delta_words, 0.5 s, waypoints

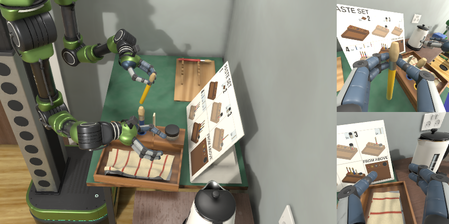R 0 830 748, 93 32 -17, -18 0 -98, 69, tips 0 -44 145, 12 42 147, -12 43 146. L -48 795 1062, 71 32 -63, -63 -11 -77, 13, tips 0 16 144, 12 -15 147, -12 -14 147. Base. Camera 1017, 2 67 74, 100 -3 0

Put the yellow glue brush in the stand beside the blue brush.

R right 0 open 1t500499500i500500500m500500500 L left 81 down 7 near 117 tipnear 8 cw 8 tipright 17 close 13t500482492i500517493m500518492 B500500500
